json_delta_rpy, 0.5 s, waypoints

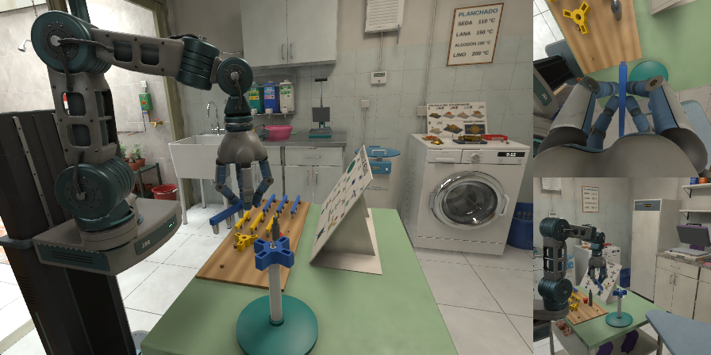R 466 0 242, 0 1 -100, 49 -87 -1, 16, tips 0 -17 157, 19 0 157, 0 18 157, -18 0 156. Base. Camera 676 -520 471, -28 91 -30, 96 28 -5

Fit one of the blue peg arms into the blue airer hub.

{"arm": {"position": {"x": 44.4, "y": -158.4, "z": 12.2}, "rotation": {"roll": -0.8, "pitch": 0.0, "yaw": -6.8}, "grip": 0.01, "thumb": {"thumb_x": 0.0, "thumb_y": 13.0, "thumb_z": -6.0}, "index": {"index_x": -19.8, "index_y": 0.0, "index_z": -10.8}, "middle": {"middle_x": 2.0, "middle_y": -20.2, "middle_z": -10.7}, "ring": {"ring_x": 18.6, "ring_y": 0.0, "ring_z": -10.3}}}
